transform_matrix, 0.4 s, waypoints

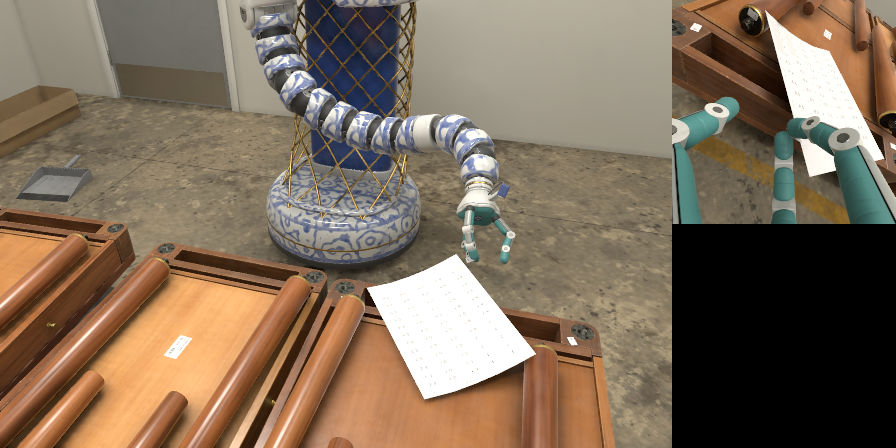R 694 516 161, 87 12 -47, 11 -99 -5, 31, tips 0 -54 146, 10 6 146, -5 2 145. Camera 1622 521 834, -79 -27 -55, -31 95 -2
matrix: 0.477 0.107 0.872 0.694 0.010 -0.993 0.116 0.516 0.879 -0.046 -0.475 0.161; gripper: 0.031; thumb: 0.000 -0.054 0.146; index: 0.010 0.006 0.146; middle: -0.005 0.002 0.145

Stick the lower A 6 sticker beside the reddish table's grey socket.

matrix: 0.503 0.023 0.864 0.719 -0.093 -0.992 0.081 0.445 0.859 -0.120 -0.497 0.224; index: 0.010 0.006 0.147; middle: -0.004 0.002 0.144
